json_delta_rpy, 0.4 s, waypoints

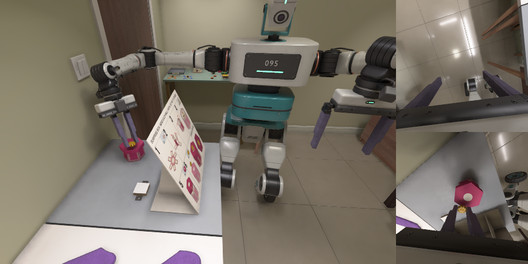R 440 -491 95, 18 29 -94, -86 52 -1, 28. L 427 198 171, 0 0 -100, 0 -100 0, 128. Base. Camera 943 -115 512, -82 -19 -55, -22 98 -1

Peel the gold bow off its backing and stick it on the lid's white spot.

{"right": {"position": {"x": -27.6, "y": -19.0, "z": 0.6}, "rotation": {"roll": 0.1, "pitch": 0.4, "yaw": 0.1}, "grip": 0.20}, "left": {"position": {"x": 0.1, "y": 0.0, "z": 0.0}, "rotation": {"roll": 0.1, "pitch": 0.0, "yaw": 0.0}}, "base": {"forward": -0.1, "left": 0.0, "turn_left": 0.0}}
